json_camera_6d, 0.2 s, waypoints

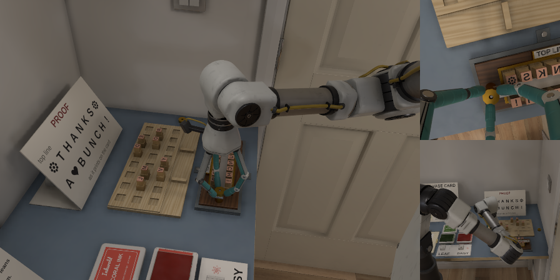R 22 120 848, -2 76 65, 77 -40 49, 21, tips 0 -15 200, 15 9 199, -15 10 199. Base. Camera 691, 5 -77 -64
{"arm": {"position": [0.022, 0.120, 0.848], "rotation": [-0.635, -0.506, 0.583, 0.772, -0.401, 0.493], "gripper": 0.021, "thumb": [0.000, -0.015, 0.200], "index": [0.015, 0.009, 0.199], "middle": [-0.015, 0.010, 0.199]}, "base": [0.000, 0.000, 0.000]}

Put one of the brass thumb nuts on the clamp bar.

{"arm": {"position": [0.021, 0.120, 0.848], "rotation": [-0.638, -0.508, 0.578, 0.770, -0.401, 0.496], "gripper": 0.027, "thumb": [0.000, -0.018, 0.199], "index": [0.018, 0.011, 0.199], "middle": [-0.019, 0.012, 0.199]}, "base": [0.000, 0.000, 0.000]}
